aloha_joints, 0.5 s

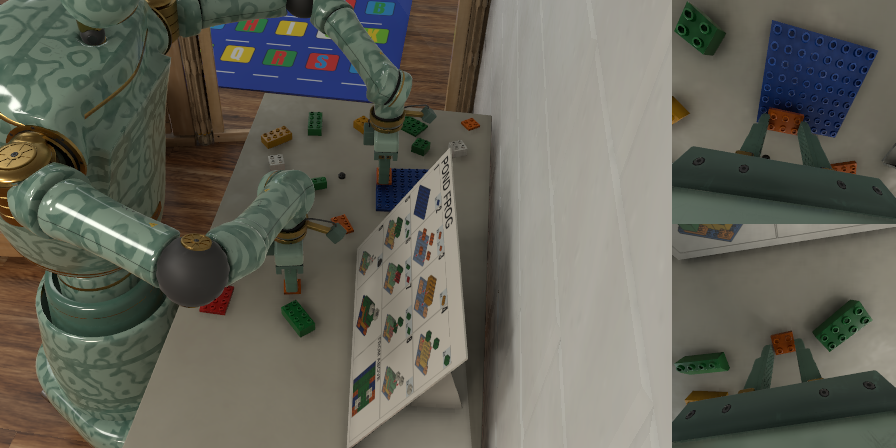R joints 108 26 -112 111 -119 83 -133, 455 -91 769, 0 -1 -100, 24 -97 1, 30. L joints 101 40 -100 88 114 -91 84, 576 228 774, 0 -1 -100, 15 -99 1, 41. Torso joints 199. Base. Camera 705 -922 1790, -14 69 -71, 98 20 0
[1.756, 0.696, -1.754, 1.532, 1.997, -1.591, 1.470, 0.37, 1.878, 0.462, -1.949, 1.942, -2.085, 1.457, -2.316, 0.27, 0.199, 0.000, 0.000, 0.000]

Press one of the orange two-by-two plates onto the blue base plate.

[1.744, 0.690, -1.754, 1.525, 1.987, -1.582, 1.468, 0.28, 1.859, 0.458, -1.960, 1.934, -2.105, 1.439, -2.304, 0.27, 0.199, 0.000, 0.000, 0.000]
